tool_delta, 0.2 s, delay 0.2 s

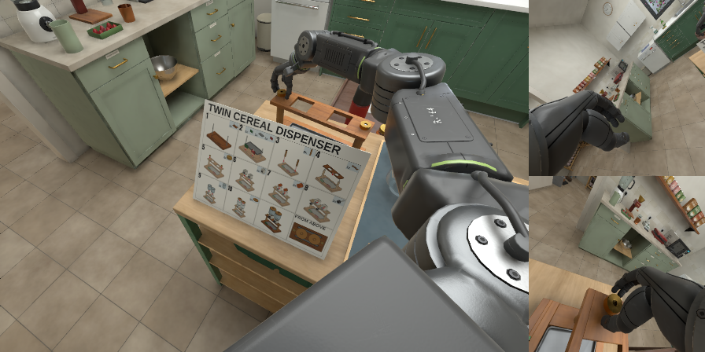R 57 450 694, 0 100 0, -61 0 79, 39, tips 13 14 104, 20 65 105, 5 66 105, -8 34 56, -17 33 50. L -556 178 184, -10 93 36, 1 36 -93, 16, tips 13 -25 105, 20 -53 105, 5 -54 106, -8 -34 55, -18 -33 50. Base. Head -33 52. Camera 633, 0 79 61, 100 0 0

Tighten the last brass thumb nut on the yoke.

R500500500500500500490t500505500i500495500m500495500r500500500l500500500 L500500500500500500501t500500500i500500500m500500500r500500500l500500500 B500500500
